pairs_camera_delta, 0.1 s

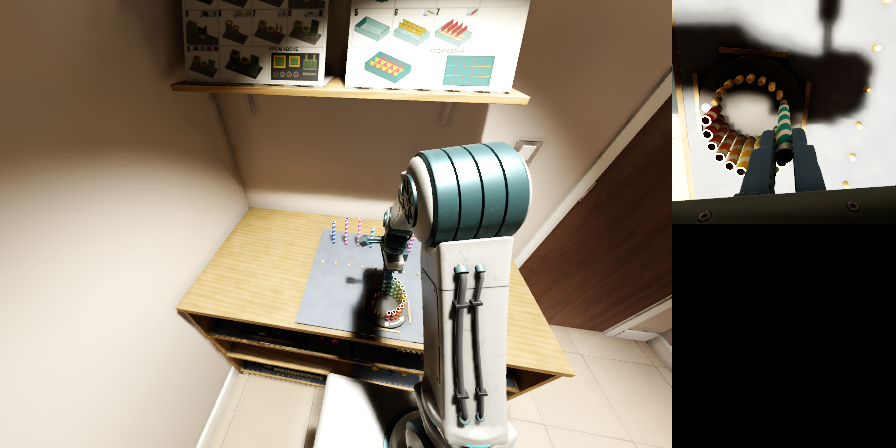R 165 160 730, 0 75 66, 0 -66 75, 12. Base. Camera 1550, 0 -75 -66

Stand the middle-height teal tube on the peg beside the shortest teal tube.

position x=+0 y=+7 z=+6 rotation rx=-0.1 ry=+0.0 rz=+0.0 grip=-3 | base forward=+0 left=+0 turn_left=+0.0
